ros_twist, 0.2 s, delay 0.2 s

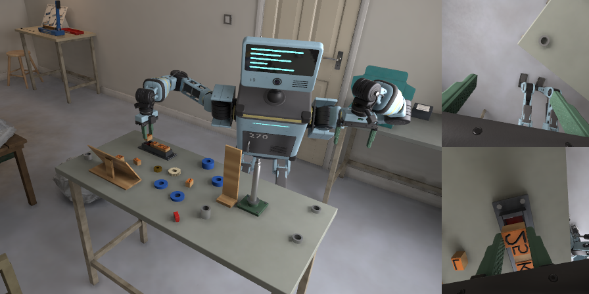R 197 -602 79, 0 0 -100, -91 41 1, 33. L 448 302 287, 0 1 -100, 0 -100 -1, 110. Base. Camera 1619 -45 858, -87 -11 -49, -15 99 5

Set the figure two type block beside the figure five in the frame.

right_twist: {linear: {x: 0.008, y: 0.028, z: -0.024}, angular: {x: 0.00, y: 0.00, z: 0.00}}
right_gripper: {position: 0.022}
left_twist: {linear: {x: 0.000, y: 0.000, z: 0.000}, angular: {x: 0.00, y: 0.00, z: 0.00}}
left_gripper: {position: 0.110}
cmd_vel: {linear: {x: 0.000, y: 0.000}, angular: {z: 0.00}}
